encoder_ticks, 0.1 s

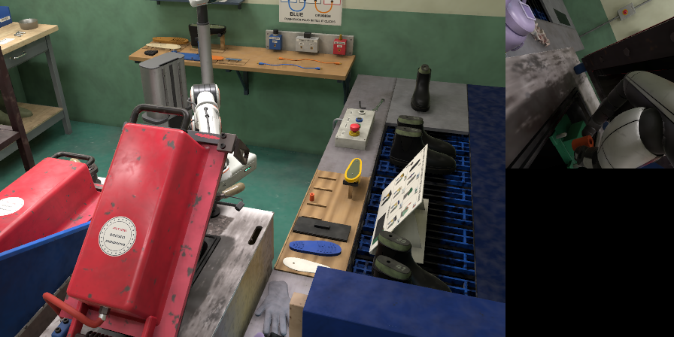R joints 45 41 62 -67 44 26, 562 -690 983, -25 -46 -85, 55 -79 27, 4, tips 21 48 177, 22 83 178, 9 64 89, -14 60 80, -31 59 73. Torso joints 400. Base. Camera 1408 -1386 1947, -53 67 -52, 79 61 -3
2558,2513,2751,1285,2553,2346,4,21,48,177,22,83,178,9,64,89,-14,60,80,-31,59,73,400,0,0,2048

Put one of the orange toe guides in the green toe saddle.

2573,2550,2703,1306,2528,2352,0,22,56,174,23,76,176,9,63,89,-14,60,79,-30,59,73,400,0,0,2048
